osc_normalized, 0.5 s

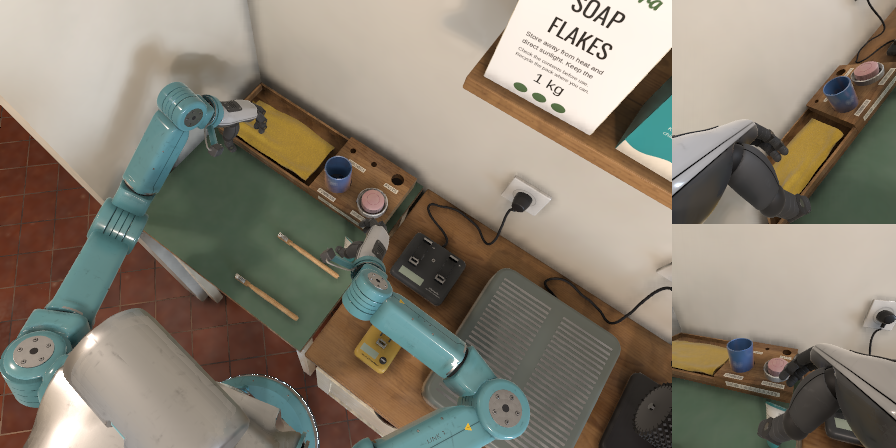R 523 -131 132, 24 53 -82, 91 -42 0, 60, tips 15 9 125, 21 83 125, 4 84 126. L 651 174 163, -1 1 -100, -90 43 1, 62, tips 15 -8 124, 21 -85 125, 4 -86 125. Base. Camera 154 -203 1106, 37 11 -92, 35 -93 3

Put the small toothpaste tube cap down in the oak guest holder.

[0.001, 0.004, -0.224, 0.000, 0.000, 0.000, 0.23, 0.001, 0.044, 0.001, 0.000, -0.041, 0.000, 0.000, -0.037, 0.000, 0.000, 0.000, 0.000, 0.000, 0.000, 0.000, -0.30, 0.000, 0.000, 0.000, 0.000, 0.000, 0.000, 0.000, 0.000, 0.000, 0.000, 0.000, 0.000]
